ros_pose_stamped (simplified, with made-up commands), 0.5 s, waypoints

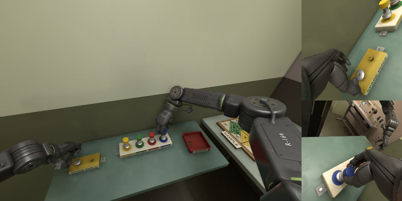R 517 -199 849, 0 0 -100, -41 91 0, 21, tips 13 22 104, 20 56 105, 6 55 105, -8 34 53, -18 33 48. L 504 217 817, 0 0 -100, -92 40 0, 23, tips 13 -14 90, 14 -64 92, 5 -37 62, -8 -34 55, -18 -33 50. Base. Camera 140 -24 1319, 79 -22 -56, -27 -96 0
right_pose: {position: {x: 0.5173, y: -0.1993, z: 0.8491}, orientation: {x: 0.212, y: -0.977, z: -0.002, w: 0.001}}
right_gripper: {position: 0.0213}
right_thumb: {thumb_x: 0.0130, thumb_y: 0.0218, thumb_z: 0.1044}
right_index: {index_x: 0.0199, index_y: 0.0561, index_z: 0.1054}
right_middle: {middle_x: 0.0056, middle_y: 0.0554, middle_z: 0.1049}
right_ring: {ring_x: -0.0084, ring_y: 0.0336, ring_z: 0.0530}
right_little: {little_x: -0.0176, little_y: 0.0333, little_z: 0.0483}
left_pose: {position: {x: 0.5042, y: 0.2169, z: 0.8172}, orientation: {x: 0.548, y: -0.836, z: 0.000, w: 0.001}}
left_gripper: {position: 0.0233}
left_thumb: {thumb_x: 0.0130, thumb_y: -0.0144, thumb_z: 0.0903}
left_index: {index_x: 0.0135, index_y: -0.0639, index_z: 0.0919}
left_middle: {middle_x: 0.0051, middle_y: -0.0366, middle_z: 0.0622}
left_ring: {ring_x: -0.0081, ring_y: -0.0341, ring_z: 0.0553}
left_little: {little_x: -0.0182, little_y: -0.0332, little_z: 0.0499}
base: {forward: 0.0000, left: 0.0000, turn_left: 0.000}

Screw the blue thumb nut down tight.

right_pose: {position: {x: 0.5169, y: -0.1992, z: 0.8485}, orientation: {x: -0.174, y: -0.985, z: 0.001, w: 0.003}}
right_gripper: {position: 0.0060}
right_thumb: {thumb_x: 0.0139, thumb_y: 0.0372, thumb_z: 0.1005}
right_index: {index_x: 0.0190, index_y: 0.0489, index_z: 0.1035}
right_middle: {middle_x: 0.0055, middle_y: 0.0503, middle_z: 0.1033}
right_ring: {ring_x: -0.0083, ring_y: 0.0334, ring_z: 0.0492}
right_little: {little_x: -0.0179, little_y: 0.0333, little_z: 0.0448}
left_pose: {position: {x: 0.5039, y: 0.2171, z: 0.8173}, orientation: {x: 0.548, y: -0.836, z: 0.000, w: 0.001}}
left_gripper: {position: 0.0238}
left_thumb: {thumb_x: 0.0129, thumb_y: -0.0138, thumb_z: 0.0908}
left_middle: {middle_x: 0.0051, middle_y: -0.0367, middle_z: 0.0617}
left_ring: {ring_x: -0.0081, ring_y: -0.0341, ring_z: 0.0554}
left_little: {little_x: -0.0181, little_y: -0.0332, little_z: 0.0499}
